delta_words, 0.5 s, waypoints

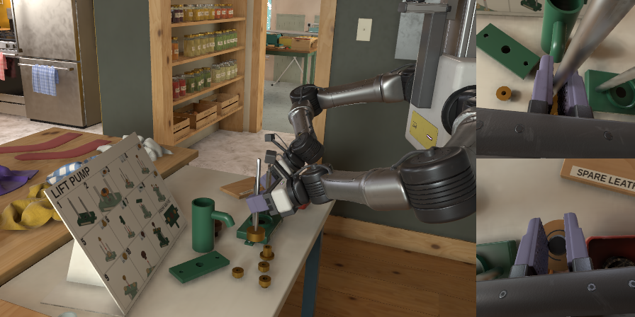R 103 542 1322, -66 72 24, 37 4 93, 20. L 52 467 998, -82 45 34, 38 0 93, 9. Base. Camera 617, 1 33 94, 100 -3 0

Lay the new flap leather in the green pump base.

R right 44 down 4 near 143 tipaway 4 tipleft 4 close 20 L up 1 tipaway 0 close 9 B500500500
